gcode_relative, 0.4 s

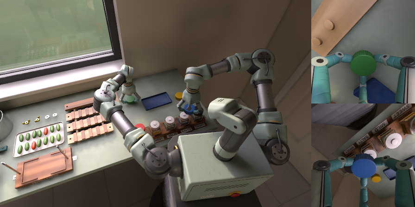R 372 2 167, 2 -7 -100, 79 61 -3, 52, tips 0 -32 139, 30 18 138, -29 19 139. L 603 329 16, 0 0 -100, 100 2 0, 55, tips 0 36 137, 30 -18 135, -31 -18 135. Base. Camera -214 261 929, 64 -8 -76, -11 -99 1

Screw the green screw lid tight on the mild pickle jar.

T1 G91 G1 X2.3 Y2.8 Z-6.1 A0.0 B0.1 C0.5 S37.3
T2 G91 G1 X0.3 Y-0.2 Z4.3 A-0.1 B0.1 C3.5 S36.9
T2 M100 (thumb) 0.0 -15.9 -1.6
T2 M100 (index) -18.8 10.2 -5.5
T2 M100 (middle) 18.7 11.1 -5.5
